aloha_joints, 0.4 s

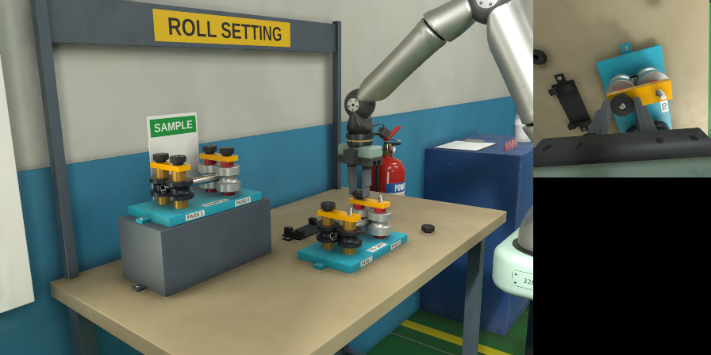R joints 76 18 -8 114 3 48 104, 97 -439 982, 0 0 -100, 17 99 0, 33. Torso joints 518. Base. Camera 1135 193 1272, -72 -66 -20, -67 74 -3
[1.319, 0.312, -0.141, 1.998, 0.054, 0.838, 1.823, 0.30, 0.518, 0.000, 0.000, 0.000]

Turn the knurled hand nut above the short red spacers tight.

[1.202, 0.317, -0.279, 2.001, 0.115, 0.833, 2.400, 0.43, 0.518, 0.000, 0.000, 0.000]
